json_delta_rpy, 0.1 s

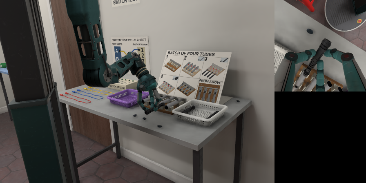R 326 151 69, 10 -10 -99, -56 82 -14, 24, tips 0 -22 152, 17 10 151, -17 10 151. Base. Camera 90 -818 458, 17 94 -29, 98 -20 -8

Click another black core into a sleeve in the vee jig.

{"arm": {"position": {"x": 0.8, "y": 2.0, "z": -9.0}, "grip": 0.06}}
